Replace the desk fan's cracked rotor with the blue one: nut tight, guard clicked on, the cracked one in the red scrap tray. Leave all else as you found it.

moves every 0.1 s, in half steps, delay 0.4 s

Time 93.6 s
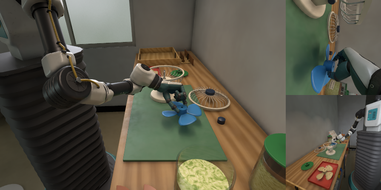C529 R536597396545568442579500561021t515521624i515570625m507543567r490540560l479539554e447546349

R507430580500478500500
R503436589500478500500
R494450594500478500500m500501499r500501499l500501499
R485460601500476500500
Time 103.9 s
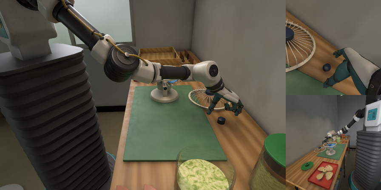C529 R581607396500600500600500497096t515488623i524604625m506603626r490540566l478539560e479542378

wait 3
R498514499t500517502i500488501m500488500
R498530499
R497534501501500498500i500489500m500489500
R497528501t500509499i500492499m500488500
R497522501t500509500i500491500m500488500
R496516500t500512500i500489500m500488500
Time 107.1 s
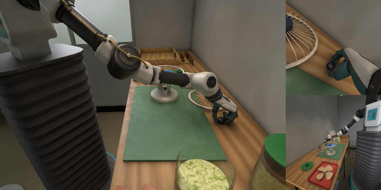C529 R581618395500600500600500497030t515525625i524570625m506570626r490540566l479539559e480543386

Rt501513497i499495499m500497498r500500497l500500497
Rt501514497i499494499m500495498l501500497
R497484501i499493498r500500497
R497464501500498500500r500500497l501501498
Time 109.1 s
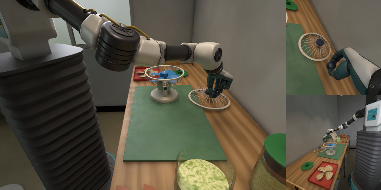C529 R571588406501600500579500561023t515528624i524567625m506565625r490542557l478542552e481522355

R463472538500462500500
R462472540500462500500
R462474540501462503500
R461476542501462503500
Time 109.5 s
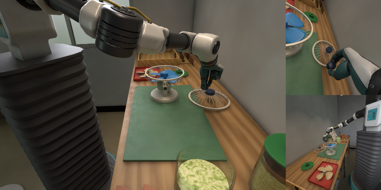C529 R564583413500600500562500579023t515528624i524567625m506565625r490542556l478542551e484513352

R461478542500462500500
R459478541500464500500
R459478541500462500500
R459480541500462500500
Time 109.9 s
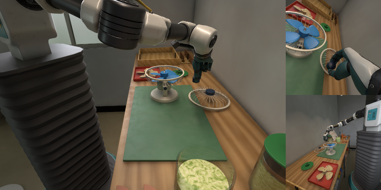C529 R556577422500600500534500594023t515528624i524567625m506565625r490542556l478542551e486510353

R461482542500462500500
R461484542500464500500
R458484543500464500500
R458484543499462502500
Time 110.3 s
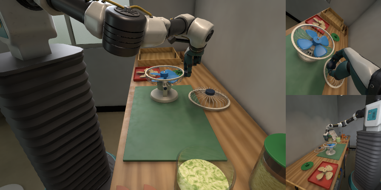C529 R548573430500600500507500600023t515528624i524567625m506565625r490542556l478542551e486515357

R458486543499462502500
R458490543500462500500
R458492543500462500500
R458496543500464500500
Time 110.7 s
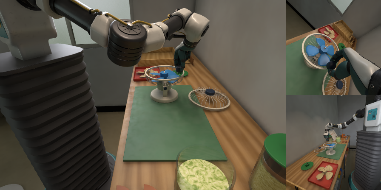C529 R539570439501600500480500598023t515528624i524567625m506565625r490542556l478542551e486524364

R462502540500466500500
R466508535500468500500
R476514524499474502500
R485522513499484502500
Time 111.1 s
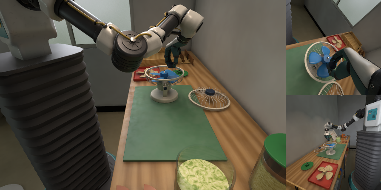C529 R531568448500600500454500589023t515528624i524567625m506565625r490542556l478542551e486533376

R492520503498492499500
hold
hold
R497496501
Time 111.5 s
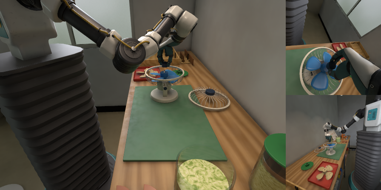C529 R525571455500600500435500576023t515528624i524567625m506565625r490542556l478542551e484540389

hold
Rt500511498r500501499l500500499
hold
hold
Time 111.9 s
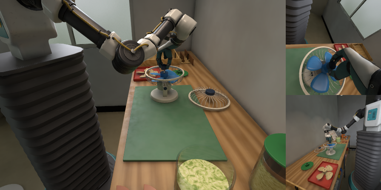C529 R524574455500600500432500573023t515528624i524567625m506565625r490542556l478542551e483541391

hold
hold
R498498499
hold
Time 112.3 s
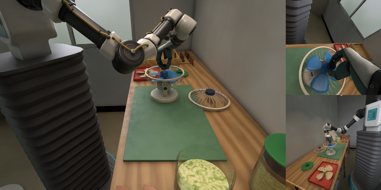C529 R524574456500600500432500573023t514528624i524567625m506565625r490543556l478542551e483541392

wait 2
R497498501
R497500501
R497504501
R497506501
R497506501
R497506501
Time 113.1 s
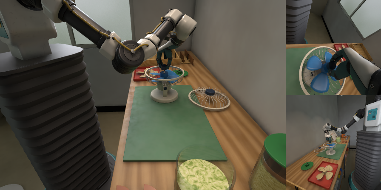C529 R524574455500600500432500573023t514528624i524567625m506565625r490543556l478542550e483541392

R496508498
R496510498
R498494499t502512497
hold
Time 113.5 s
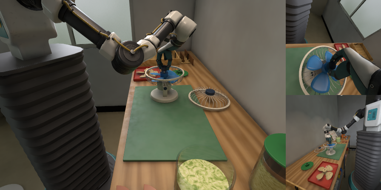C529 R524576456500600500432500573023t514528624i524567625m506565625r490543556l478542550e483542392

hold
hold
hold
hold
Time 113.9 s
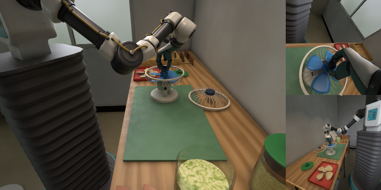C529 R524576455500600500432500573023t514528624i524567625m506564624r490543556l478542550e482542392

R497488501
R498482499
R498484499
hold
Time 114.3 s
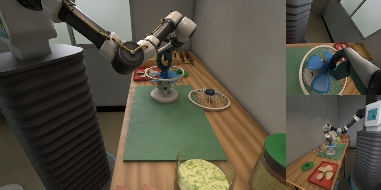C529 R524576456500600500432500573023t515528624i524567625m506564625r490543556l478542550e483542392

hold
hold
hold
hold
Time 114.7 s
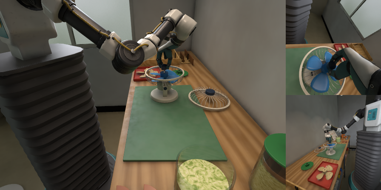C529 R524574455500600500432500573023t515528624i524567625m506564625r490543556l478542550e483541391

hold
R497498501
R497502501
R497504501
R496506500
R496506500
R497506501
R497506501
R498506499
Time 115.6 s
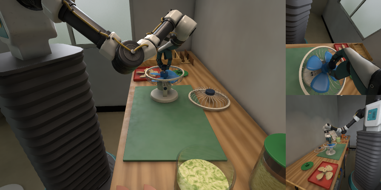C529 R524574456500600500432500573023t515528624i524567625m506564625r490543556l478542550e483542392

R498496499
hold
hold
hold
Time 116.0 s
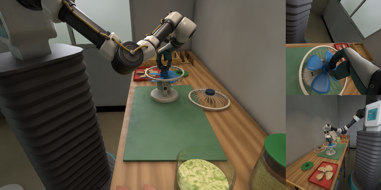C529 R524576456500600500432500573023t515528624i524567625m506564625r490543556l478542550e482542392

hold
hold
R497488501
R497482501502498501500
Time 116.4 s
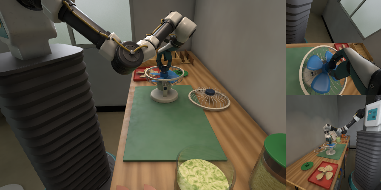C529 R524576456500600500432500573023t515528624i524567625m506564625r490543556l478542550e482542392

R497484501
hold
hold
R498496499
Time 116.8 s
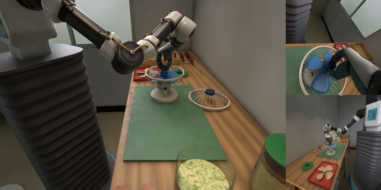C529 R524575456500600500432500573023t515528624i524567625m506564625r490543556l478542550e483542392

hold
Rt502512497m500497500
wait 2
R497498501
R497500501
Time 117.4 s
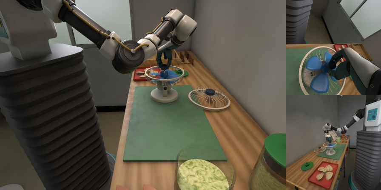C529 R524574456500600500431499573023t515528624i524567625m506564625r490543556l478542550e483541392

R498504499
R498506499
R496506500
R496506500
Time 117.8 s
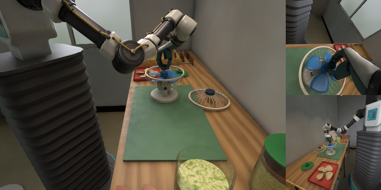C529 R524574456500600500431499573023t515528624i524567625m506564626r490543556l478542550e483541392

R497506501
R498508499
R498496499
hold
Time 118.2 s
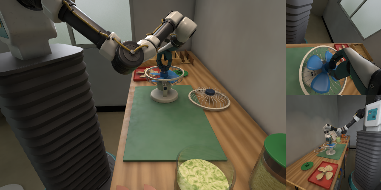C529 R524576456500600500431499573023t515528624i524567625m506564626r490543556l478542550e483542392

hold
hold
hold
Rt501511497m499496498
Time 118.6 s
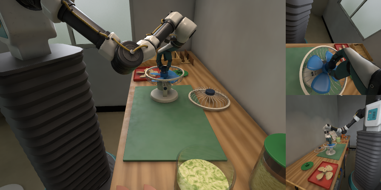C529 R524576455500600501431499573023t515528624i524567625m506564626r490543556l478542550e483542392

R497496501
R497492501
R499492502497500501500
R500494504495500506500
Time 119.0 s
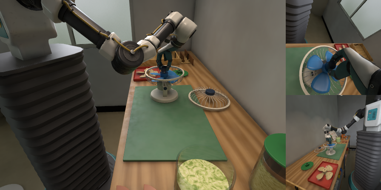C529 R524576455500600500431499573023t515528624i524567625m506564626r490543556l478542550e483542392

R501496507493500510500
R504496506492500512500
R502496505494500508500
R499496502496500505500
